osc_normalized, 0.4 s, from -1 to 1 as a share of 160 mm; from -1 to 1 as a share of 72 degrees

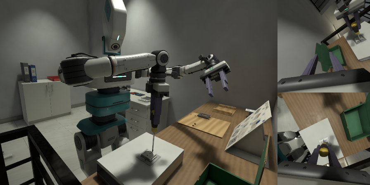R 459 -56 1049, 0 0 -100, 85 -52 0, 33. L 639 141 1184, 39 -78 -48, -81 -5 -58, 50. Base. Camera 784 -521 1296, -66 72 -23, 73 68 4

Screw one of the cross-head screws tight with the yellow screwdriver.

[0.004, -0.004, -0.008, 0.000, -0.001, 0.640, 0.65, 0.000, 0.000, 0.000, 0.000, 0.000, 0.000, 0.21, 0.000, 0.000, 0.000]
